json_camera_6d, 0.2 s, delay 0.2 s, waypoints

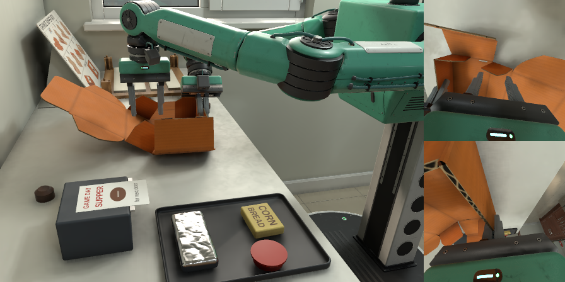R -22 -58 973, 8 97 -23, 98 -4 19, 2. L -154 -75 850, -2 91 41, -98 7 -19, 52. Base. Camera 421, 2 -90 -43
{"right": {"position": [-0.022, -0.058, 0.973], "rotation": [-0.177, 0.244, 0.954, 0.981, -0.039, 0.192], "gripper": 0.002}, "left": {"position": [-0.154, -0.075, 0.850], "rotation": [0.200, 0.409, -0.890, -0.980, 0.066, -0.190], "gripper": 0.052}, "base": [0.000, 0.000, 0.000]}

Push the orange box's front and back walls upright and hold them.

{"right": {"position": [-0.023, -0.047, 0.977], "rotation": [-0.178, 0.247, 0.953, 0.980, -0.039, 0.193], "gripper": 0.000}, "left": {"position": [-0.154, -0.073, 0.848], "rotation": [0.199, 0.410, -0.890, -0.980, 0.067, -0.189], "gripper": 0.052}, "base": [0.000, 0.000, 0.000]}
